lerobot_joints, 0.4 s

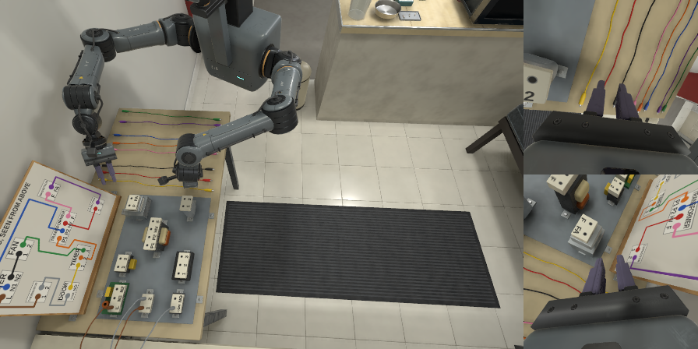R joints 105 30 -97 73 -57 5 -107, 719 -126 154, 51 34 -79, 81 -49 32, 23. L joints 113 25 -116 78 -63 45 -81, 555 98 94, -17 -39 -90, -75 -55 38, 23. Torso joints 290. Base. Camera 793 555 986, -38 -22 -90, -48 88 -1
{"right_j1.pos": 105.2, "right_j2.pos": 29.7, "right_j3.pos": -97.2, "right_j4.pos": 72.7, "right_j5.pos": -56.7, "right_j6.pos": 4.8, "right_j7.pos": -107.1, "right_grip.pos": 25, "left_j1.pos": 113.3, "left_j2.pos": 24.9, "left_j3.pos": -115.5, "left_j4.pos": 78.4, "left_j5.pos": -62.9, "left_j6.pos": 45.1, "left_j7.pos": -80.8, "left_grip.pos": 25, "t1.pos": 290.1, "forward.pos": 0.0, "left.pos": 0.0, "turn_left.pos": 0.0}

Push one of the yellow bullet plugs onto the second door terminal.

{"right_j1.pos": 106.0, "right_j2.pos": 25.3, "right_j3.pos": -101.4, "right_j4.pos": 67.3, "right_j5.pos": -58.9, "right_j6.pos": 9.5, "right_j7.pos": -116.9, "right_grip.pos": 25, "left_j1.pos": 116.8, "left_j2.pos": 13.1, "left_j3.pos": -125.4, "left_j4.pos": 73.9, "left_j5.pos": -69.0, "left_j6.pos": 46.6, "left_j7.pos": -89.7, "left_grip.pos": 25, "t1.pos": 290.1, "forward.pos": 0.0, "left.pos": 0.1, "turn_left.pos": 0.0}
